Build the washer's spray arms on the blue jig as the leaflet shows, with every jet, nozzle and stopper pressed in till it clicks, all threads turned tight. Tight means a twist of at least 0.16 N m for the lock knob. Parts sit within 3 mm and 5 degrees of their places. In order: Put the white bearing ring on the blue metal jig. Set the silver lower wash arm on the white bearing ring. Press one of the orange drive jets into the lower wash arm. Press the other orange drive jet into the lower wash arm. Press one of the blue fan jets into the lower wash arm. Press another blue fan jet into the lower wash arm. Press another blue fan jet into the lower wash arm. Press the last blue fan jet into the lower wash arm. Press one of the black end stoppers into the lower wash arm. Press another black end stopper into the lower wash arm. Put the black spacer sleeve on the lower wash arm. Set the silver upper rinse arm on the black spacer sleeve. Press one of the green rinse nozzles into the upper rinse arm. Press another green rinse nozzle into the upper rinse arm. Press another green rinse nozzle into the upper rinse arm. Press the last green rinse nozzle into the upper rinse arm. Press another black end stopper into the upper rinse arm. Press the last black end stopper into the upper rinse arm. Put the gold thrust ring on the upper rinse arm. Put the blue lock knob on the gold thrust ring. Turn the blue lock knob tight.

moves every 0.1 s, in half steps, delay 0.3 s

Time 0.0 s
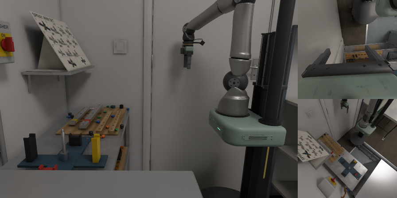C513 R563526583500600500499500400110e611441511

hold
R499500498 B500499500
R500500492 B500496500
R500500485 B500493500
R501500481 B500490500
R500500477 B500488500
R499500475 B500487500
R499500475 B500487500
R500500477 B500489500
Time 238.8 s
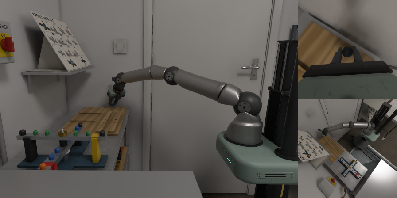C513 R441590603465582545580501561033e535532525

R494482383499492498500
R494482381499494498500
R494484383500494500500
R494484383500492500500
R494484383498492499500
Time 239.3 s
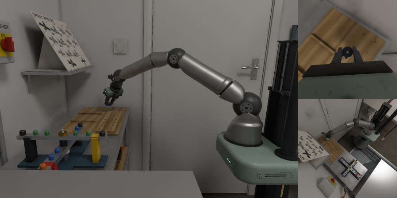C513 R439584574462582543575500566033e536509509

R493484384498492499500
R493484384499492498500
R493484384500492500500
R494484383500494500500
R495484385500494500500e509480435
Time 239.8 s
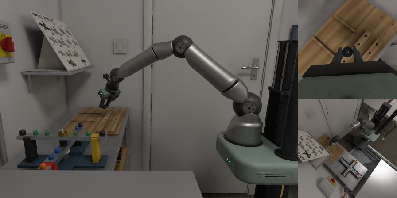C513 R438579541459582540570501571033e539495491

R493484384500492500500e509484437
R494484381499492498500e511486443
R494482383499492498500
R494484383500492500500
R493484384500492500500
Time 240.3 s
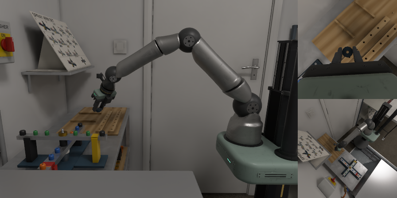C513 R436575509457582537565500576033e542489473

R493482384500494500500
R493482384500494500500
R494484383500492500500
R494486383500492500500
R494484381500492500500
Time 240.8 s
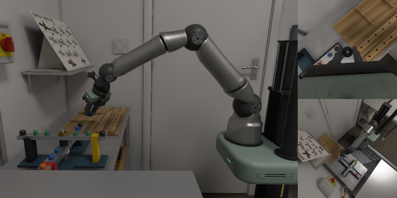C513 R435570476454582534560500580033e545487460

R493484384501492502500e501516450
R494484390501492502500e501518450
R495486402500494500500
R496490418500496500500
R495492439500496500500
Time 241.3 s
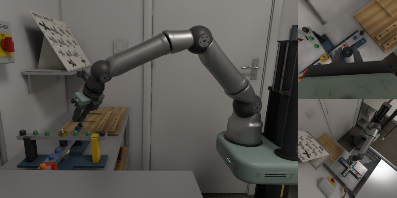C513 R433566447452582531554500584033e546490447

R497494459500496500500
R499496482
hold
hold
hold
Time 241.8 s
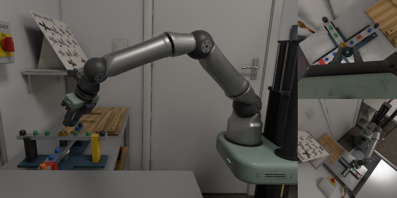C513 R432563426451582529550500587033e545494439

R484502500
R467506501
R461510502
R465506501
R479510500
R492514500
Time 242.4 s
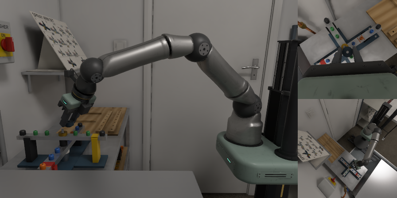C513 R430563426451582529550500587033e542498439

R498512501
R500512500
hold
hold
R500502500500500500510
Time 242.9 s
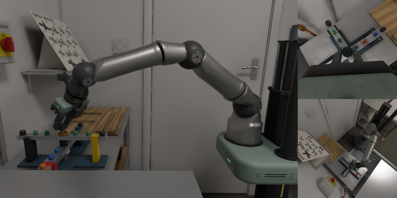C513 R424566426450582529550500587033e537503438

hold
hold
hold
hold
hold
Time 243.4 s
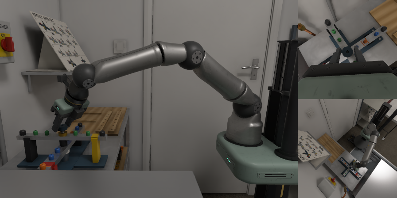C513 R424567426450582529550500587043e537504438

R500482500
R500466500
R500462500
R500470500
R500482500
hold
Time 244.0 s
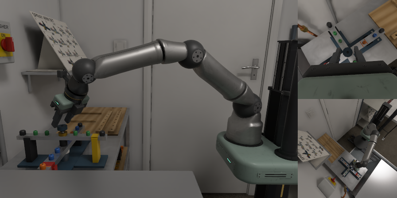C513 R424563426450582529550500587043e538503439

hold
hold
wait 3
Re501490498
R500502500e501482496
Re499480496
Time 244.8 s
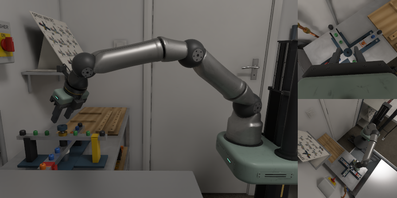C513 R424559426450582529550500587043e538502439

Re499480498
Re499478498
Re499474496
Re496472495
Re496470495
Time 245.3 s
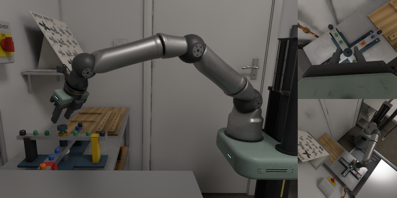C513 R424560426450582529550500587043e538498438

Re496472495
Re495472495
Re495470495
Re494470493
Re494472493
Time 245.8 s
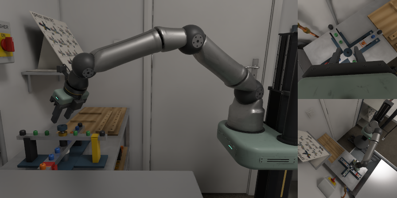C513 R424560426450582529550500587043e537490437

Re494472493
Re494474493
Re495476495
Re495478495
Re495480495
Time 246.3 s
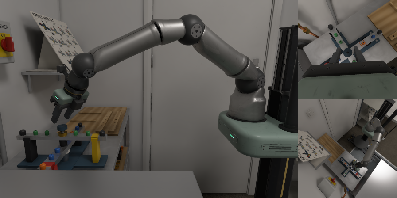C513 R424560426450582529550500587043e535482435

R500500500e496484495
Re497486497
R500498500
Re499490498
R500498500
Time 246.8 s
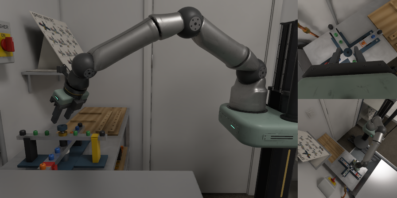C513 R424560426450582529550500587043e533477434

hold
hold
hold
hold
R501500502
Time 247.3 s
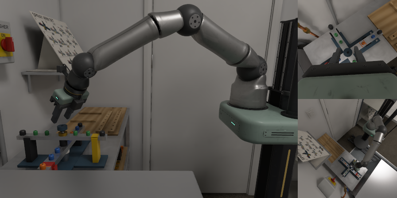C513 R424560426450582529550500587043e532475433

R499500504
R500498506 B500502500
R500500508 B500504500
R501500510 B500506500
R500500515 B500507500
R500498516 B500508500
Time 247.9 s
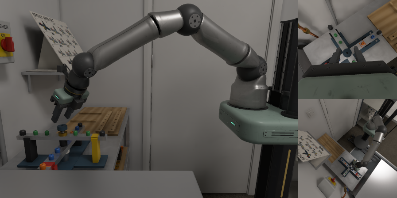C513 R424559426450582529550500587043e532475433

R499500517 B500509500
R499498519 B500510500
R500500523 B500511500
R501500525 B500512500
R499500527 B500513500
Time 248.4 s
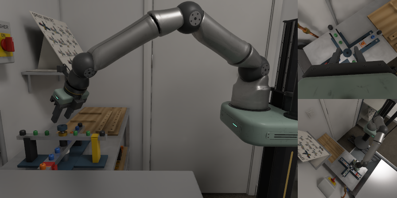C513 R424560426450582529550500587043e532473431

R499498527 B500514499
R502500529 B500514499
R500500531 B500514500
R500498531 B499515500
R500500531 B499516500
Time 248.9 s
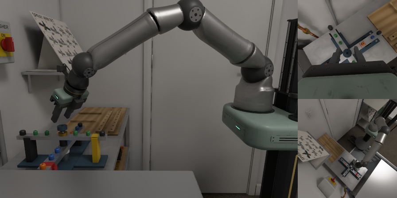C513 R424559427450582529550500587043e532471428

R500500531 B501517500
R499502534 B500517500
R501500535 B499516500
R503496532 B500516500
R497502534 B500516500
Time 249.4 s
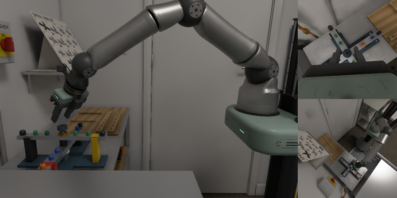C513 R424559427450582529550500587043e532469423

R500500531 B500516500
R500500531 B500516499
R500500531 B500516499
R500500529 B500515500
R500500529 B500514500
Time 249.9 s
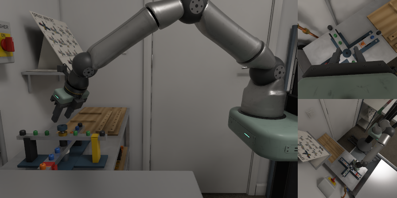C513 R424559427450582529550500587043e531467419

R502500529 B500513500
R501500525 B500512500
R500500523 B500512500
R500500523 B499511500
R501498518 B499510500
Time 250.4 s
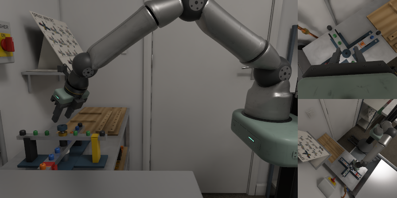C513 R424559427450582529550500587043e531466415

R500500516 B501508500
R498502515 B501507500
R499500513 B499506500
R501498510 B499505500
R500502508 B500504500
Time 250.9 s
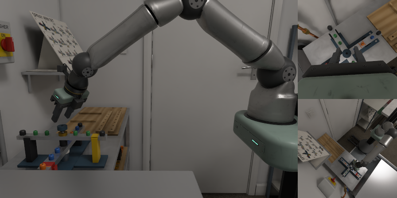C513 R424559427450582529550500587043e531465413

hold
hold
hold
R501502498495494483500
R503502495488488466500
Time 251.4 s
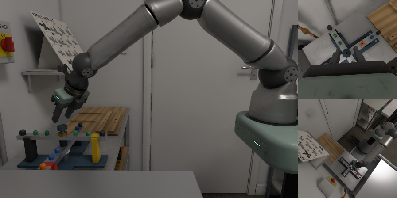C513 R424559427450582529550500587043e531465412

R501504498484484457500
R504506493481480453500
R504510493479480456500
R505514495479482460500
R505522495481484468500
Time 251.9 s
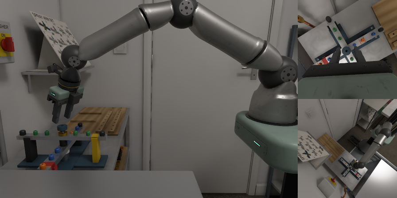C513 R425560426471594518541495591043e526470423

R504530499488490478500
R502526499495496489500
hold
hold
R500500500500500500500
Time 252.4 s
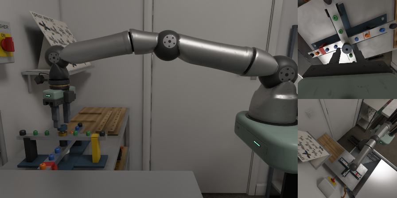C513 R426566425499600500527500596043e517496430

hold
R500502500
R500508500
R500514500500500500494
R500510500
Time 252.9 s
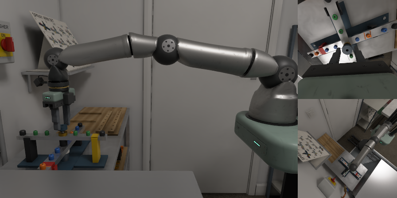C513 R426567425500600500527500596043e516499429

R500502500500500500494
R500500500
R500500500500500500494
hold
R500500500500506500500
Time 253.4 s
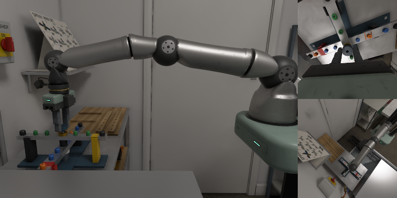C513 R426568425500600500527500596033e516500429

R500500500500534500500
R500500500500564500500
R500500500500586500500
R500500500500600500500
R500500500500604500500
R500500500500604500500
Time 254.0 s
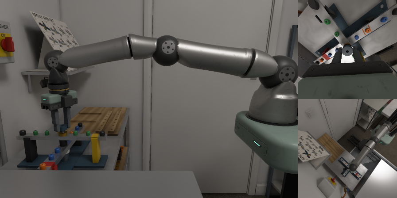C513 R426568425500600500558500582033e516500429

R500500500500604500500
R500500500500606500500
R500500500500606500500
R500500500500604500500
R500500500500604500500
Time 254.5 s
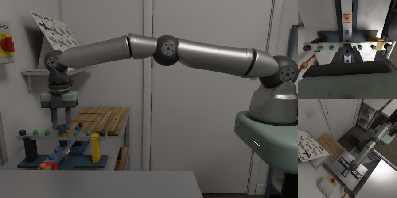C513 R426569425500600500600500496033e516500427

R500500500500604500500
R500500500500604500500
R500500500500604500500
R500500500500606500500
R500500500500604500500
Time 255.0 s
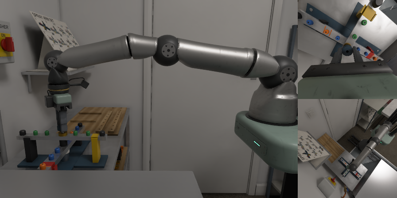C513 R426569425500600500550500414033e516500426

R500500500500604500500
R500500500500606500500
R500500500500606500500
R500500500500604500500
R500500500500604500500
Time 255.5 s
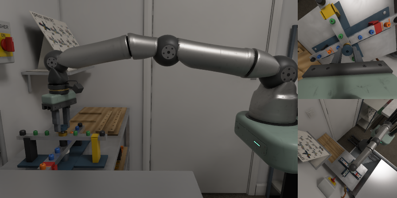C513 R426569425500600500453500411033e516500424

R500500500500604500500
R500500500500606500500
R500500500500604500500
R500500500500604500500
R500500500500604500500
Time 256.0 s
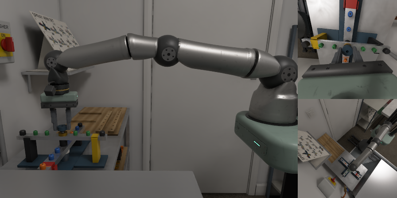C513 R426569425500600500400500492033e516500423

R500500500500604500500
R500500500500602500500
R500500500500590500500
R500500500500572500510
R500500500500540500508
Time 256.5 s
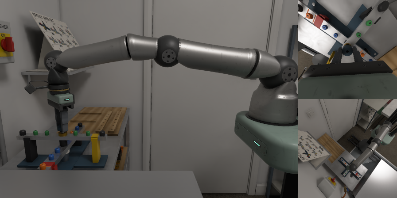C513 R426569425500600500439500580033e516500421

hold
hold
R500500500500492500500
R500500500500466500500
R501500502500436500500
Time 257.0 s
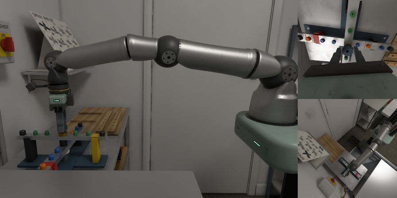C513 R426569425500600500479500598041e516500420

R501500502500412500500
R500500500500398500500
R499500498500394500500
R500500500500394500500
R500500500500394500500
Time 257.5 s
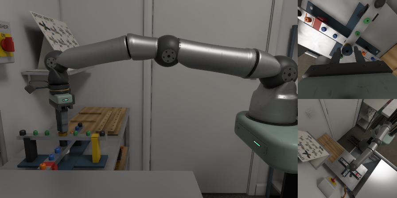C513 R426569425500600500431500572041e516500421

R500500500500394500500
R500500500500392500500
R500500500500392500500
R500500500500394500500
R500500500500394500500
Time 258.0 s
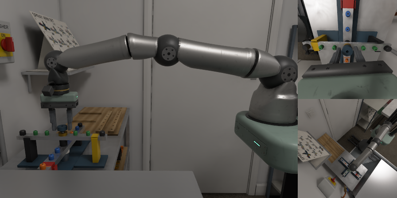C513 R426569425500600500401500489041e516500423

R500500500500394500500
R500500500500394500500
R500500500500394500500
R502500499500394500500
R502500499500394500500
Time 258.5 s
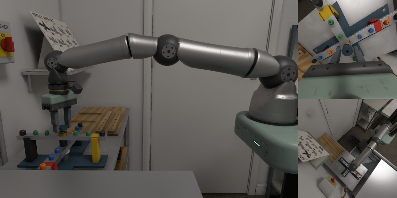C513 R426569425500600500458500409041e516499424

R500498500500394500500
R498500501500394500500
R500500500500394500500
R500500500501394502500
R500500500501394502500
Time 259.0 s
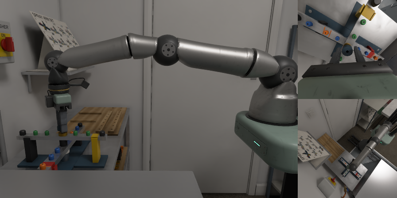C513 R426569425500600499564499423041e516499426

R500500500500394500500
R500500500500394500500
R500500500500394500500
R500500500501394502500
R500502500501392502500
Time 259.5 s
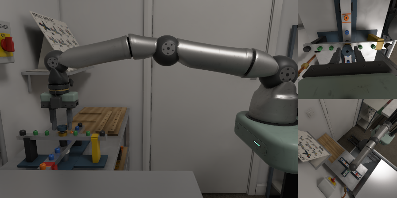C513 R426569425500600499600500505041e516500428

R500500500500396500500
R498500501500410500500
R500500500500428500500
R500500500500460500500
R500500500500488500500
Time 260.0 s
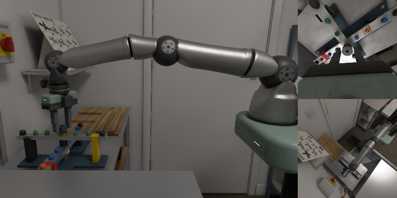C513 R426569425500600500541500591041e516500429

hold
hold
hold
hold
R499502498
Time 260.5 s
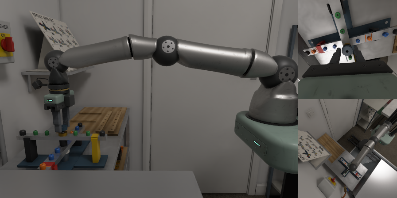C513 R426569425500600500517500599041e516500430

R499502496
hold
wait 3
R501498502500500500494
hold
R500500500500500500494
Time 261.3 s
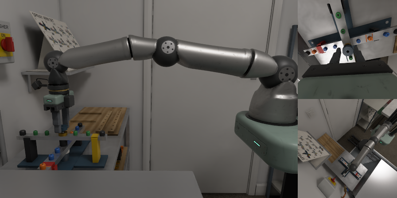C513 R426569425500600500517500599041e516501429

hold
R501500498500500500494
hold
R500502500500504500500
R500502500500532500500
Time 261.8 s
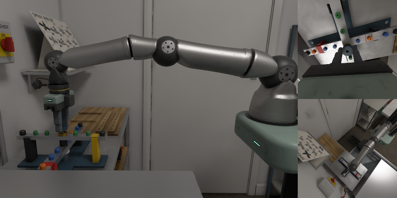C513 R426569425500600500517500599031e516500430

R501502498500562500500
R501502498500586500500
R502502499500600500500
R502502499500606500500
R502502499500606500500
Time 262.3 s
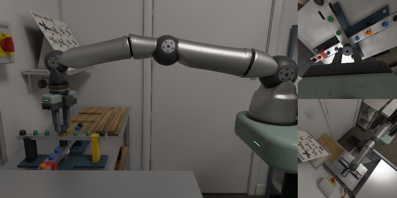C513 R426569425500600500548500588031e516500429

R502502499500606500500
R502502499499608498500
R502502499499608498500
R502502499500606500500
R502502499500606500500
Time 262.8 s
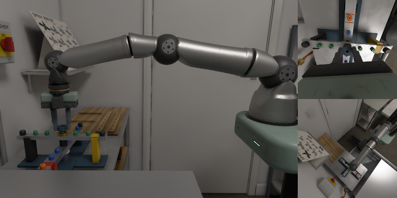C513 R426569425499600500599501517031e516499428

R502502499499606498500
R502502499500606500500
R502502499500606500500
R502502499498608499500
R502502499498608499500
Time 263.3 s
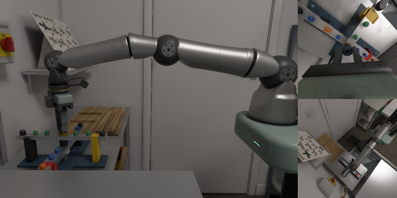C513 R426569425500600500557500418031e516499426

R502502499500606500500
R501502498500606500500
R501502498498606499500
R502502499498606499500
R502502499500606500500
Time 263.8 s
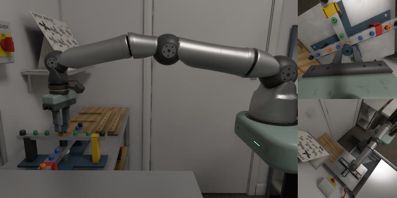C513 R426569425499600500459500409031e516499424

R501502498500606500500
R501502498498606501500
R501502498498608501500
R501502498500608500500
R501502498500606500500
